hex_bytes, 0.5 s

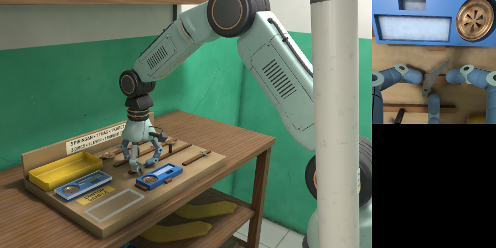R -120 478 924, 1 100 0, -92 1 -39, 38, tips 0 -27 133, 24 13 133, -24 13 133. Base. Camera 515, 1 35 94, 100 -3 0

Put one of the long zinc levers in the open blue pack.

800802813800800800CD98008397FF7BD7DE7FF8447DE7FE800800800
